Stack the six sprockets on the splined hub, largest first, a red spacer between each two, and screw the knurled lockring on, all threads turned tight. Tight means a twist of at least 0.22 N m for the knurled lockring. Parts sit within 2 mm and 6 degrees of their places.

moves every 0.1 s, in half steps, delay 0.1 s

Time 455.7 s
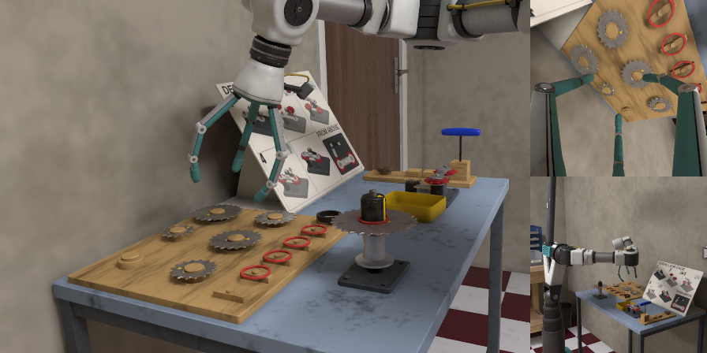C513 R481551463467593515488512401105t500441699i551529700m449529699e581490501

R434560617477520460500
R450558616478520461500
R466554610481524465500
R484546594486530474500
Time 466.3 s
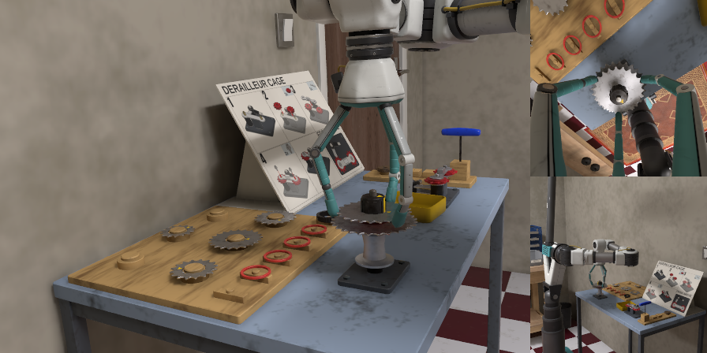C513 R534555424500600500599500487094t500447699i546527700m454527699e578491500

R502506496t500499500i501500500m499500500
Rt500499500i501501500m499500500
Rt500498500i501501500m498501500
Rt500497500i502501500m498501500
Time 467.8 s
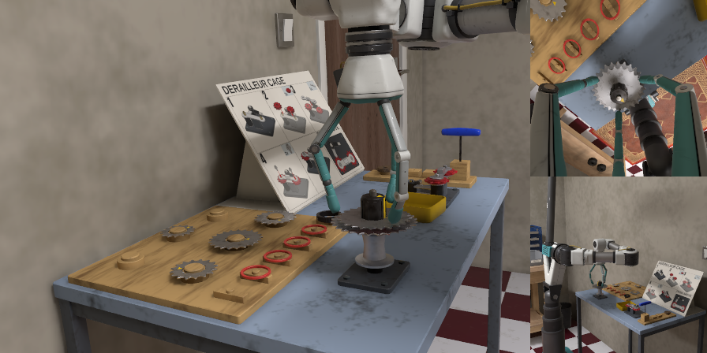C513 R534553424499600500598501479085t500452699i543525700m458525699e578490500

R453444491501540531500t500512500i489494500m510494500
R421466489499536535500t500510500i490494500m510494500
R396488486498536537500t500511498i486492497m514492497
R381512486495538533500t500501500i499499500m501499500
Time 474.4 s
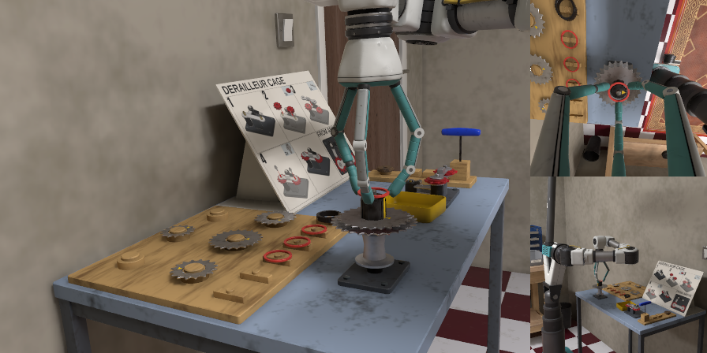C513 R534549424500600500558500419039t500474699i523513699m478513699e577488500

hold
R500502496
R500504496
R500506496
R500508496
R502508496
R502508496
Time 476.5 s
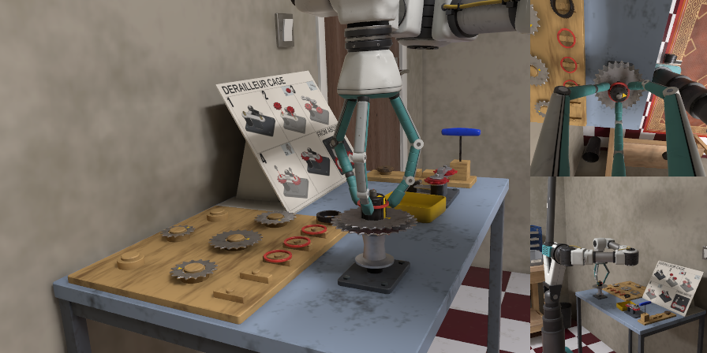C513 R534553424500600500558500419039t500474699i523513699m478513699e577490500

R502514496
R502512496t500502500i495497499m505497499
Rt500501500i498499500m502499500
Rt500499500i501500500m499500500
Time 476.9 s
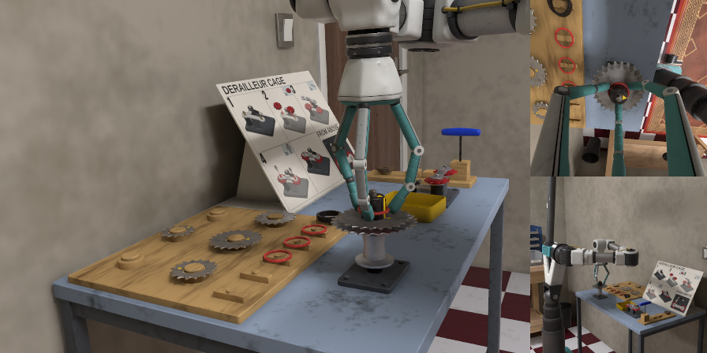C513 R534555424500600500558500419040t500474699i523513699m478513699e578491500

Rt500499500i501501500m499501500
Rt500498500i502501500m498501500
Rt500498500i502501500m498501500
hold
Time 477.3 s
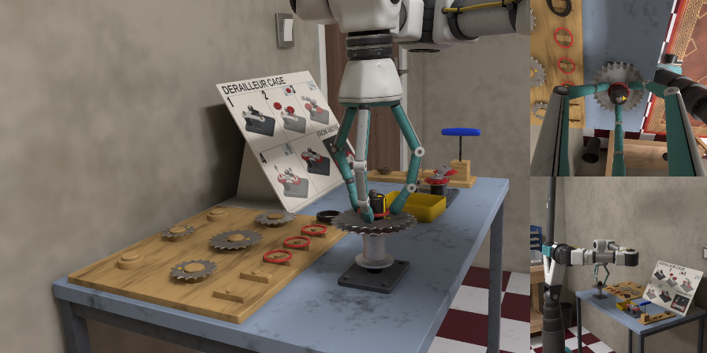C513 R534555424500600500558500419043t500472699i524514700m476514700e578491500

Ri502501500m498501500
Rt500499500
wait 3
Rt500499501
hold
R500494496500498500500t500494500i505502500m495503500
R500480496t500489500i510505500m490506500
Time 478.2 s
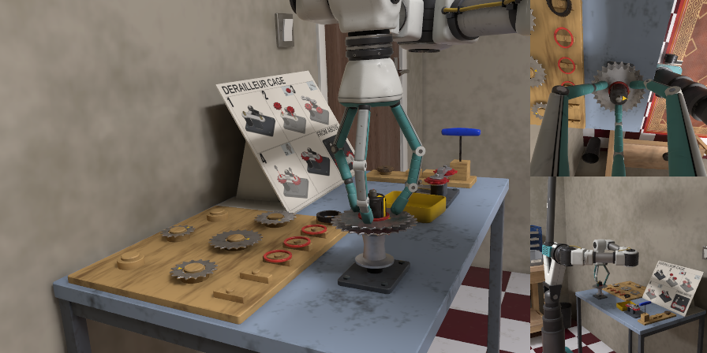C513 R534555424500600500558500419049t500469700i527516700m474515700e578491500

R499462497502496505500t500485500i514508500m486508500
R498448499503496512500t500483500i515509500m485509500
R488448507507496523500
R469456519509496533500
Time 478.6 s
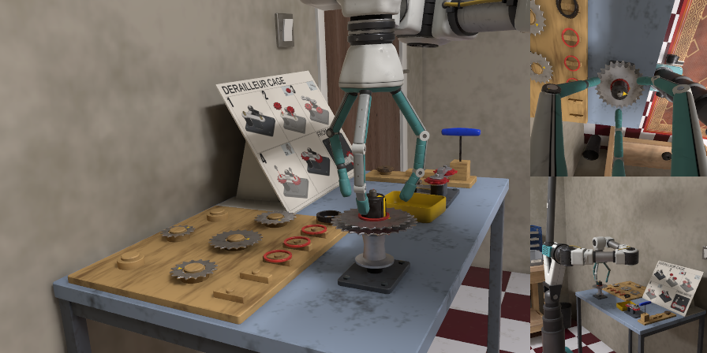C513 R533551425498600501560502420080t500453700i540523700m460523700e578489500

R444472534512496541500
R422490549513496544500e553498518
R404506559513496544500e553510518
R394520565513496539500
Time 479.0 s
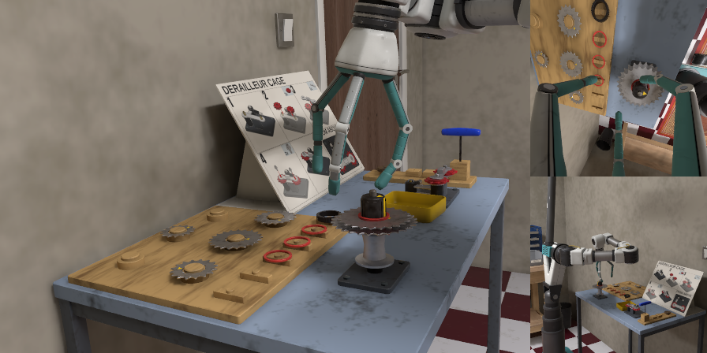C513 R523545431476597506559520422093t500447700i546526700m455526700e583485502

R392530566511496529500
R389538567508496517500
R387544566504496502500
R387552566499496484500
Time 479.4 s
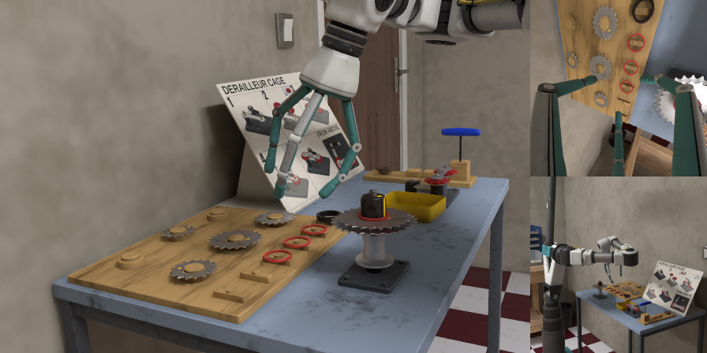C513 R505549442462592510557532424093t500447700i546526700m455526700e587488504

R391556562494496471500e432524475
R401562555490496460500
R418562543489498457500
R438560533489498457500
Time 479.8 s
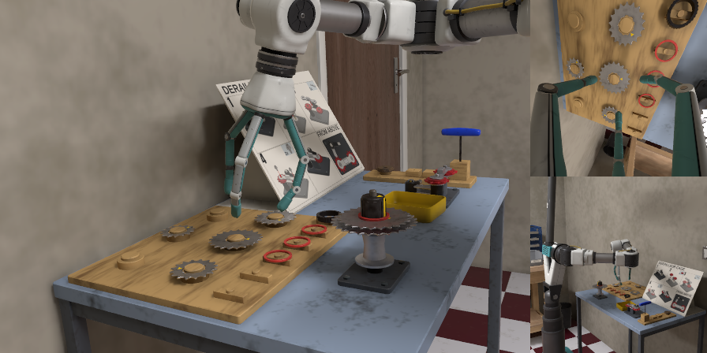C513 R489558452477597506563519425093t500447700i546526700m455526700e579492501

R459552521491498463500
R478542509491498472500
R490528502495498482500
hold
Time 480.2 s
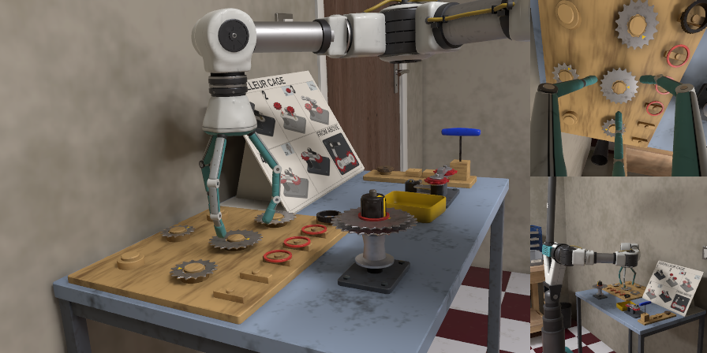C513 R483566455497600500566502425093t500447700i546526700m455526700e567495495

hold
R502502496
hold
hold
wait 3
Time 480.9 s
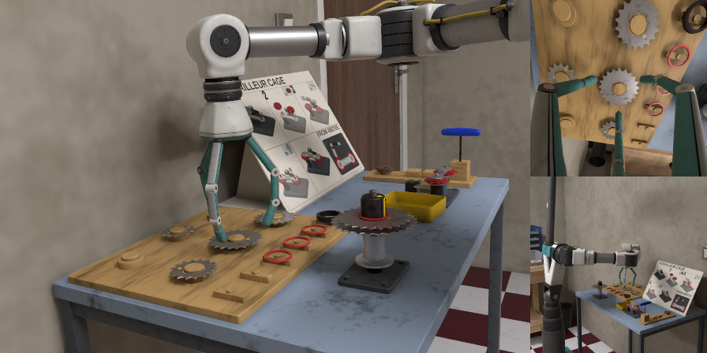C513 R483568455500600500566500425093t500447700i546526700m455526700e565496493

hold
R502510496
R502518496
R502526496
R502528496
R502524496
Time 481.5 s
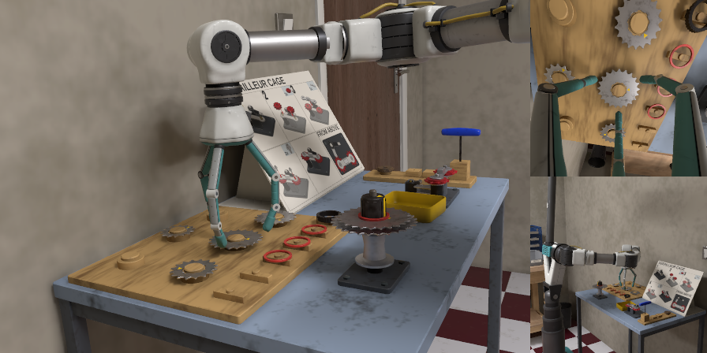C513 R483570455500600500566500425093t500447700i546526700m455526700e565497493

R502518496
hold
hold
hold
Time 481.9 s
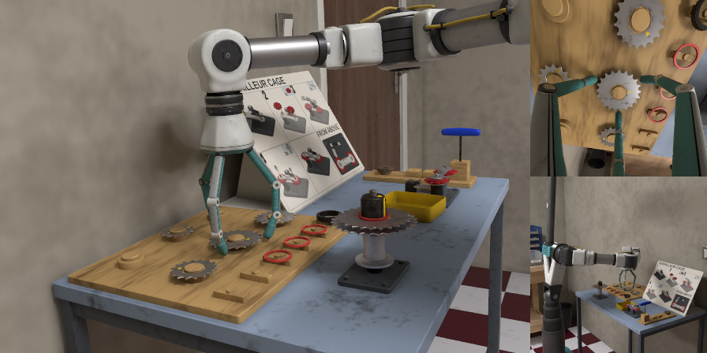C513 R483573455500600500566500425093t500447700i546526700m455526700e565499493

Rt500505500i496498500m504498500
hold
Rt500505500i496498500m504498500
hold
Rt500506499i493496499m508495499
Rt500508499i490494499m510494499
hold
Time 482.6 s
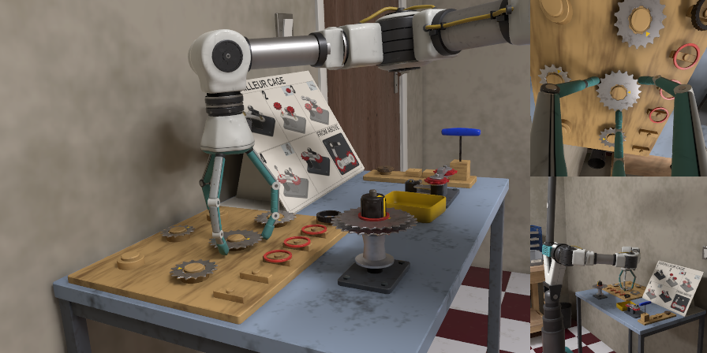C513 R483573455500600500566500425083t500452699i542524700m458524700e565499493

Rt500508500i489494499m511494499
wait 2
R502488496501502503500
R504472495502506510500
R513446491506508520500
R525428485509508533500
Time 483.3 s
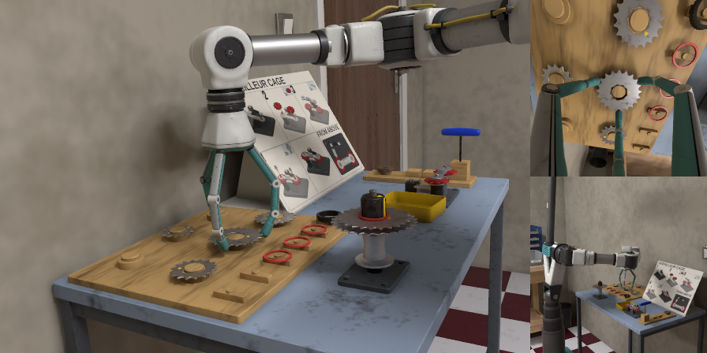C513 R483572455498600500566501425082t500453700i541524700m459524700e566498494

R546412473510508540500
R567408461510508544500
R586412448510508544500
R600422438509508542500e586470534
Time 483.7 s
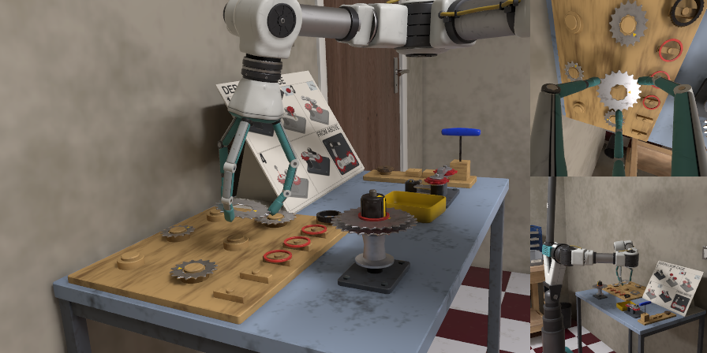C513 R489557452476597506559520422082t500453700i541524700m459524700e576493499

R607432433505510531500
R610442430500512520500
R611452428495512502500
R609460428491512487500
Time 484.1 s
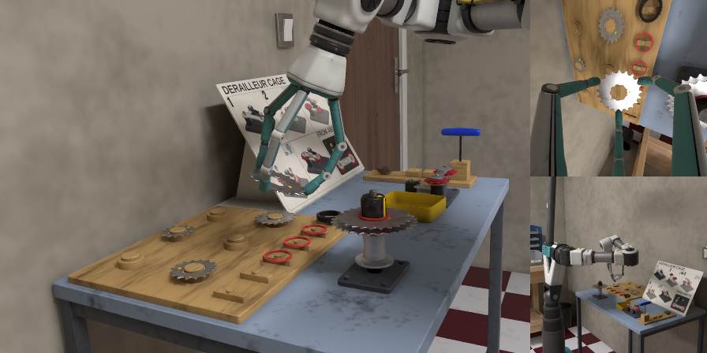C513 R502547444460591511551532420082t500453700i541524700m459524700e587488504

R609470428489510473500e485478495
R606480430487510463500
R595494434487508456500
R582508443486508454500
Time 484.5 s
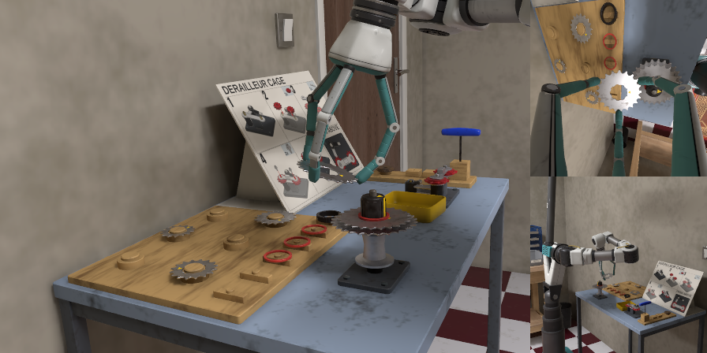C513 R520542433469595508548523415082t500453700i541524700m459524700e585483503

R558526457486508454500
R538538471488508459500
R521540483491508472500
R509532491494508484500
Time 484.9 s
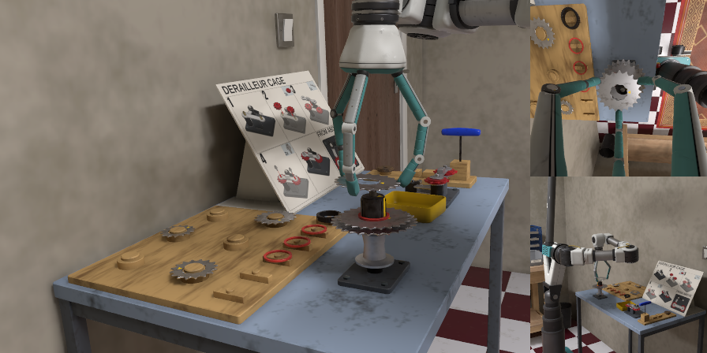C513 R533545425496600501547503412082t500453700i541524700m459524700e579485500

R504522495
hold
hold
hold
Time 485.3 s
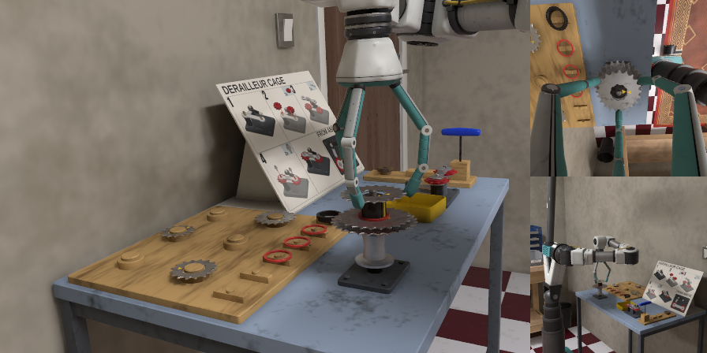C513 R534549425500600499545499411082t500453700i541524700m459524700e578488500

R500500496502500501500
hold
hold
hold
hold
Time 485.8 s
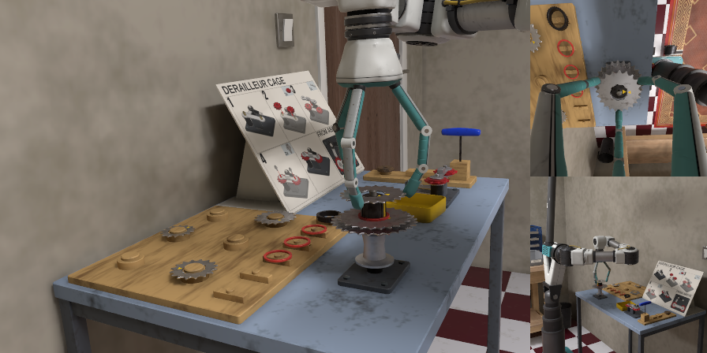C513 R534549425500600500545500411082t500453700i541524700m459524700e577488500

hold
R500502496
R500504496
R502508496
R502508496
R502508496
R502508496
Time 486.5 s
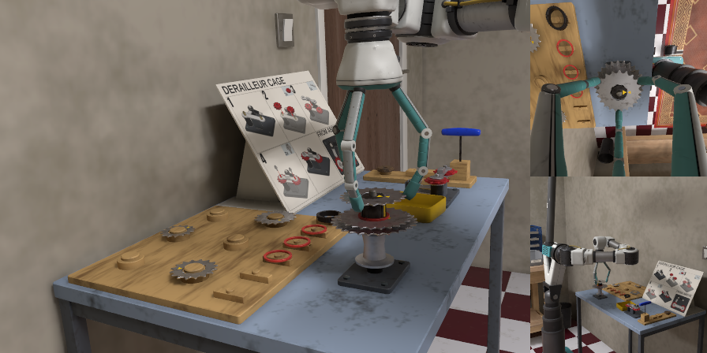C513 R534550425500600500545500411082t500453700i541524700m459524700e577488500

R500508496
R500508496
R500506496
hold
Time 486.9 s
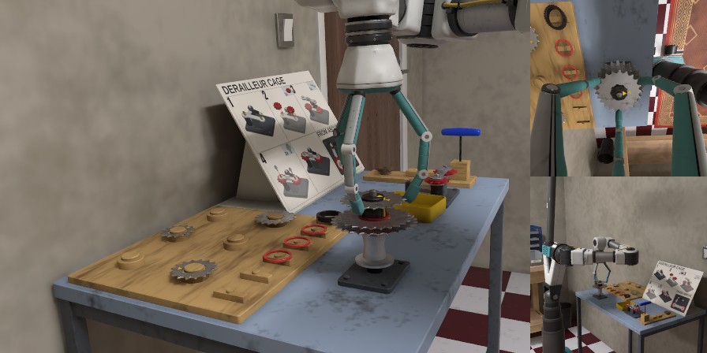C513 R534551425500600500545500411082t500453700i541524700m459524700e577489500

hold
R502502496
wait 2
R500504496
R500506496
R500510496
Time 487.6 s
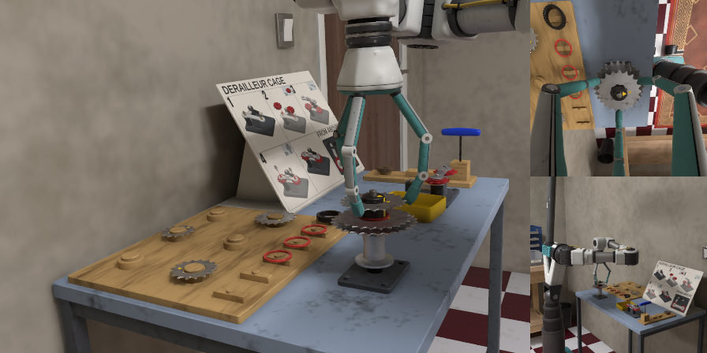C513 R534551425500600500545500411082t500453700i541524700m459524700e577489500

R502512496
R502514496
R502516496
R500514496
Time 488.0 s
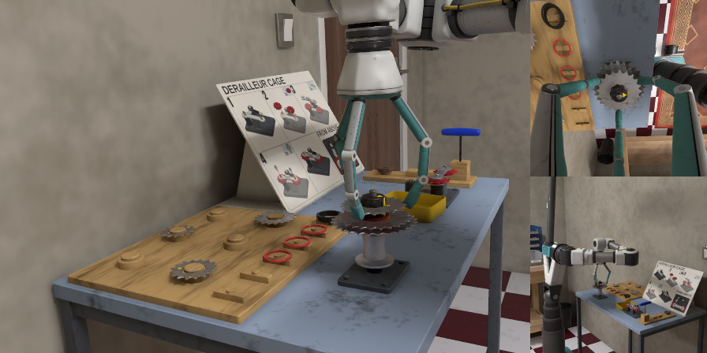C513 R534553425500600500545500411082t500453700i541524700m459524700e577490500

R500512496t500506499i492496499m508495499
R500508496t500502500i497499500m503498500
Rt500499500i501500500m499500500
Rt500499500i501501500m499501500
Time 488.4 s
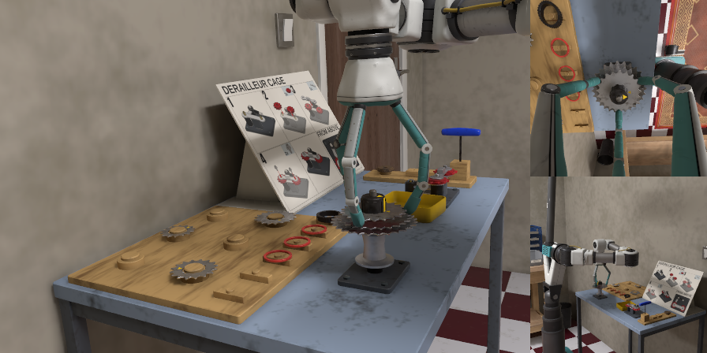C513 R534555424500600500545500411083t500453699i542525700m459524700e578491500

Rt500498500i502501500m498501500
Rt500498500i502501500m498501500
Rt500496500i503502500m497502500
Ri502501500
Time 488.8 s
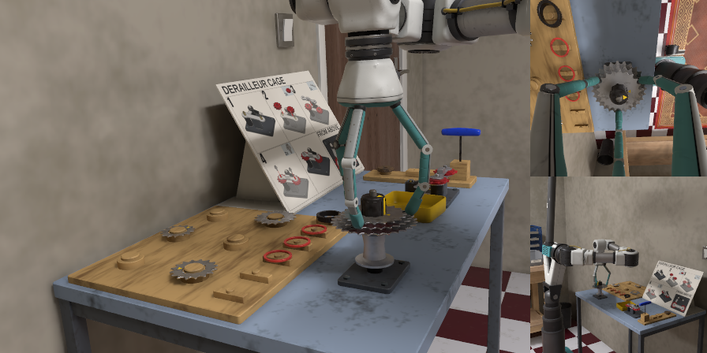C513 R534555424500600500545500411088t500450700i544526700m457526700e577492500

Rm498501500
Rm499500500
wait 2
R502488496t500505500i495497500m504497500
R502472496t500511500i491494500m509494500
R499448497501498507500t500512500i490494500m510494500
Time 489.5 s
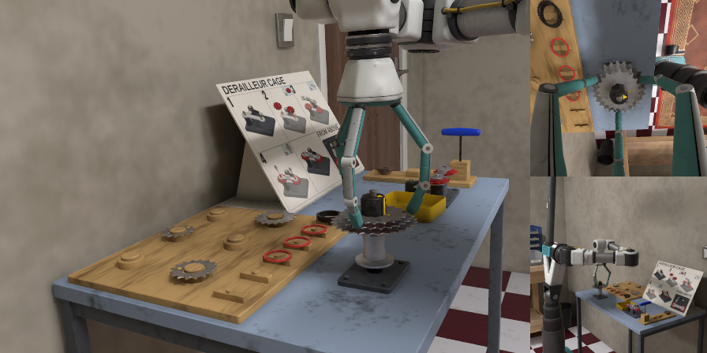C513 R534554424500600500545500411088t500450700i543525700m456525700e578491500

R496432498503498512500t500512500i490494500m510494500e515460505
R479426503505498522500t500511500i490494500m511494500
R457432511505498527500t500511498i486492497m514492497
R429454520506498529500t500501500i499499500m501499500
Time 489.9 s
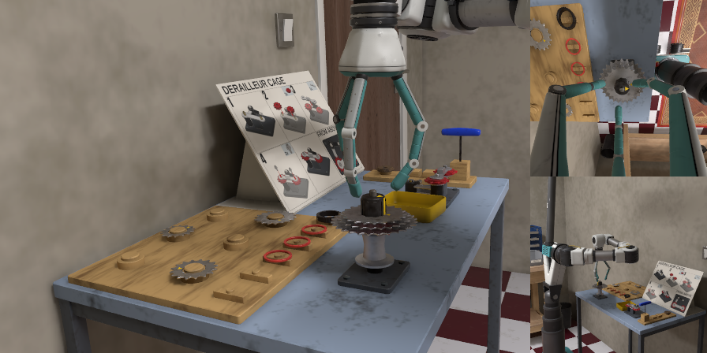C513 R532544425492600501545505411056t500466700i530518700m470517700e578486500

R406482526506498529500t500501500i499499500m502499500
R393516531506498525500m498501501
R391544530505498518500i499500500m501500500
R399570528502498505500
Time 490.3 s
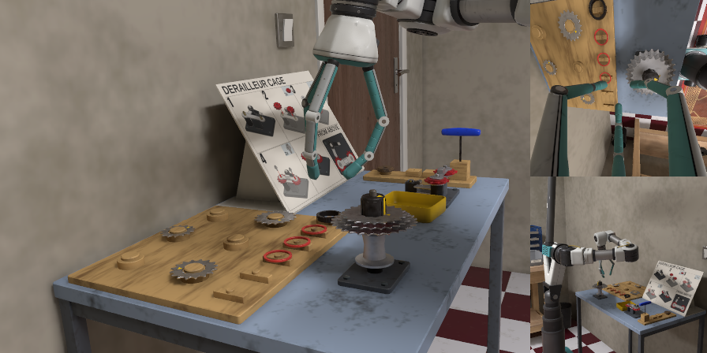C513 R516541430478597504545514412050t500468699i527516699m473515699e579483500

R411588525499498493500
R430598518497498483500e465550486
R448598513496498476500
R466586506496498471500
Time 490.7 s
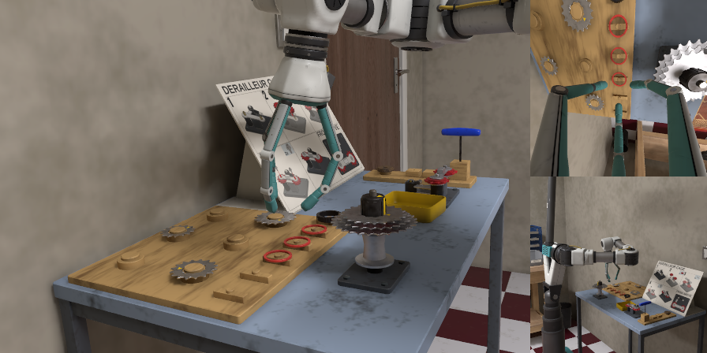C513 R503553433480598503546512412050t500469699i527516699m473516699e574490499

R479574501496498471500
R489556499496498476500
R496540498497498483500
hold
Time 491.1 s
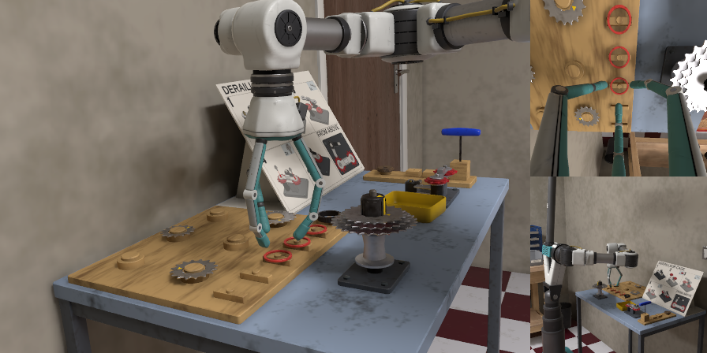C513 R500565434496600501548503413050t500469699i527516699m473516699e568496495

R501510498
hold
hold
hold
hold
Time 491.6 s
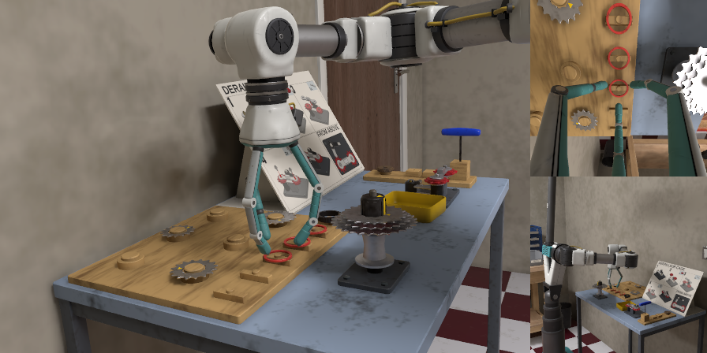C513 R500568435500600500549500413050t500469699i527516699m473516699e566497494

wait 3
R502510496
R502518496
R502526496
R502528496
R500524496
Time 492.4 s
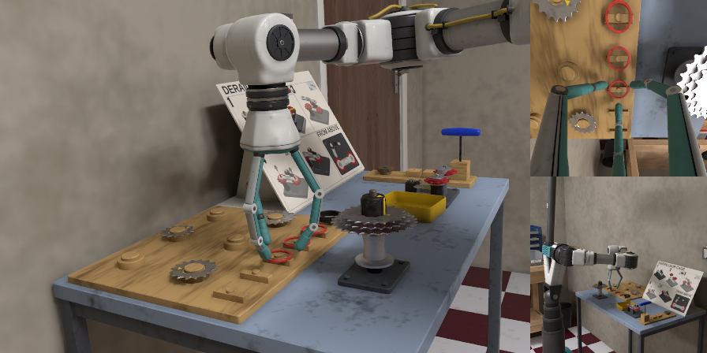C513 R500570435500600500549500413050t500469699i527516699m473516699e567498494

R500520496
hold
hold
hold
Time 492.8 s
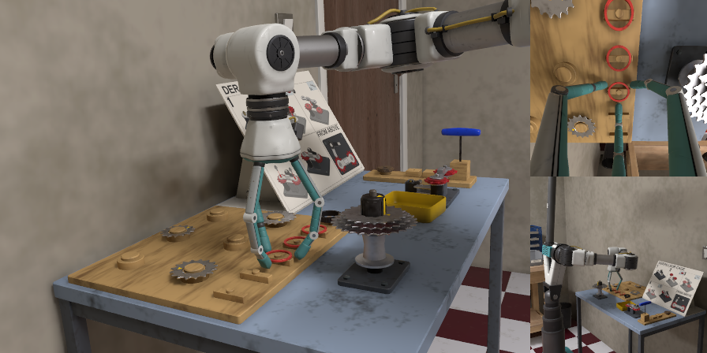C513 R500573435500600500549500413050t500469699i527516699m473516699e566500494

Rt500502500i498499500m502499500
Rt500505500i496498500m504498500
hold
Rt500504500i496498500m504498500
Rt500501500i500499500m500499500
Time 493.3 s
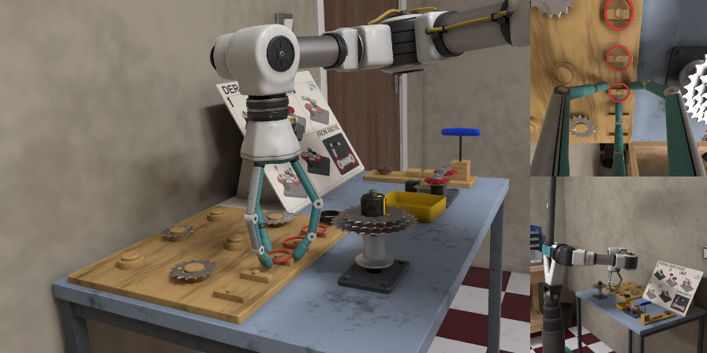C513 R500573435500600500549500413042t500473699i524514699m476514699e566500494

Rt500504499i495496499m506496499
hold
Rt500505499i493497499
hold
hold
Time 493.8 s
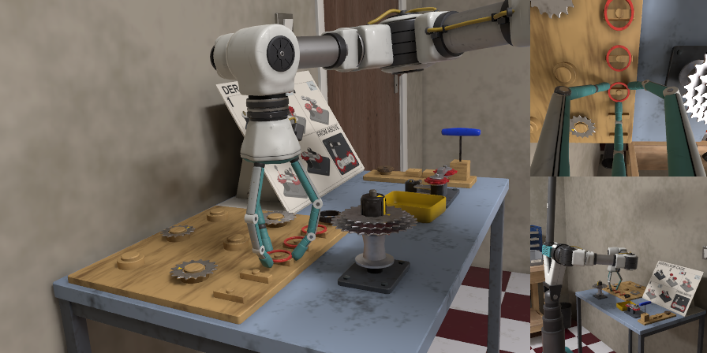C513 R500573435500600500549500413039t500474699i523513699m478513699e566500494

R504486497501500503500i494496498m506497498
R504470495503500508500
R511444494503500517500
R522422491506502525500
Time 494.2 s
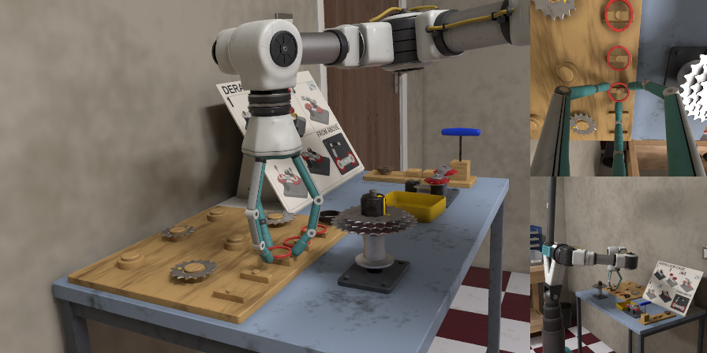C513 R500571435497600501549502413039t500474699i523513699m478513699e567499494

R540402486505502531500
R560392480507502532500
R579394473505502527500
R595404467503502517500e553450523
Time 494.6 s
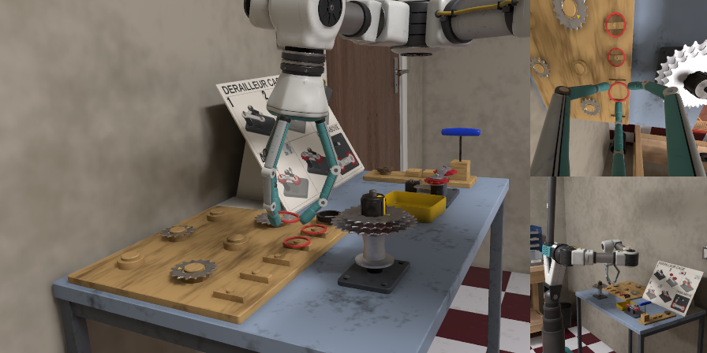C513 R504558433483599503547511413039t500474699i523513699m478513699e573493498

R606420463499504502500
R610438463496504489500
R605464465496504476500
R591488470495502469500
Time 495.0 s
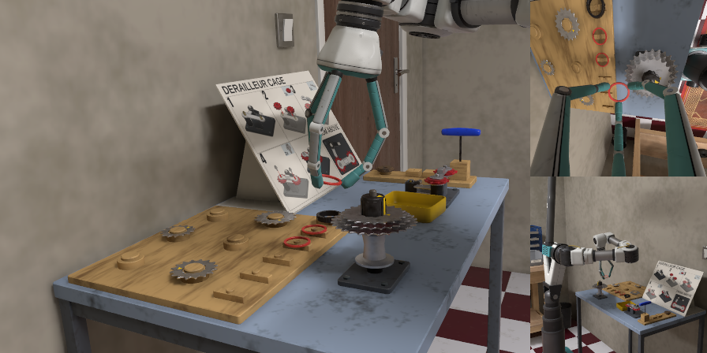C513 R521543428479598504545513412039t500474699i523513699m478513699e580485501

R567516476495502464500
R542536482494502466500
R521542488494502475500
R510536493
